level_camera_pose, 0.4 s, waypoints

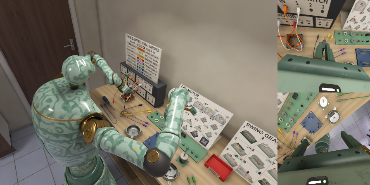R 189 622 525, -1 100 1, 17 1 -99, 110. L -27 726 961, 60 74 30, 46 -1 -89, 11. Base. Camera 932, 2 60 80, 100 -4 0
R547655381499600501517501401110 L493682490560574530546499411011 B500500500

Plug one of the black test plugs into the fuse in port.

L487646487559572537554499416000
